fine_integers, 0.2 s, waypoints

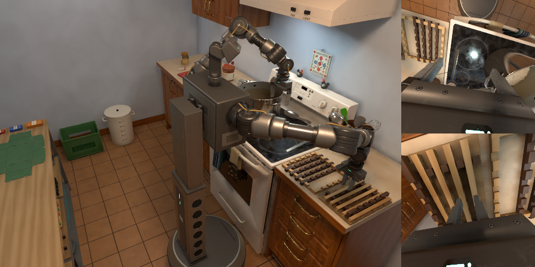R 516 -521 992, -1 1 -100, 2 100 1, 27. L 457 -31 1271, 0 0 -100, 0 100 0, 110. Base. Camera -607 -1103 2000, 39 74 -55, 88 -47 -1
51561,-52111,99176,-335,-31356,-97,2675,45679,-3121,127117,9,-31408,-22,11000,0,0,0

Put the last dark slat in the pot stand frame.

51910,-58938,99644,-345,-31372,6,2675,45681,-3020,127135,8,-31413,-10,11000,0,0,-2
